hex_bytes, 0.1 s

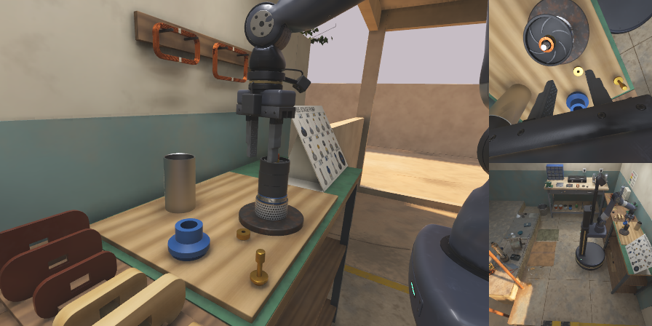R 39 104 486, 1 100 0, 67 0 -74, 46. Base. Camera 281, 1 25 97, 100 -4 0

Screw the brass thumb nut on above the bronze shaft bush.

78182C9037F57EE89D951800800800
